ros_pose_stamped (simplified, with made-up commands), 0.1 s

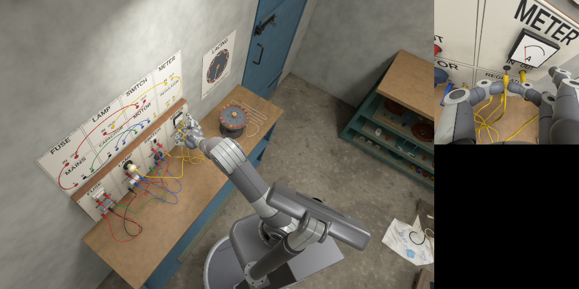R 736 194 1086, 84 29 -47, 47 -81 34, 5, tips 0 -17 159, 30 93 176, 0 12 161, -30 93 176. Base. Camera -119 443 2381, 47 -26 -85, -38 -92 7
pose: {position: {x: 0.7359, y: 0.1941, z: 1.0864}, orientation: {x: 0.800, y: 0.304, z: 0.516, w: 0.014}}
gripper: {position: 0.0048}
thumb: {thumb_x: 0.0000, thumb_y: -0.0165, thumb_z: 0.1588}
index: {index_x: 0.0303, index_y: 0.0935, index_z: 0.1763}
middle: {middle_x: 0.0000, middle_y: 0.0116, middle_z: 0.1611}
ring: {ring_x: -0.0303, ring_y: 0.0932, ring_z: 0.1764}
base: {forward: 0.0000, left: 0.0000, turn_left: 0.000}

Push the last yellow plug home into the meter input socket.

pose: {position: {x: 0.7402, y: 0.1971, z: 1.0862}, orientation: {x: 0.800, y: 0.304, z: 0.516, w: 0.014}}
gripper: {position: 0.0000}
thumb: {thumb_x: 0.0000, thumb_y: -0.0085, thumb_z: 0.1539}
index: {index_x: 0.0303, index_y: 0.0936, index_z: 0.1762}
middle: {middle_x: 0.0000, middle_y: -0.0015, middle_z: 0.1530}
ring: {ring_x: -0.0303, ring_y: 0.0933, ring_z: 0.1763}
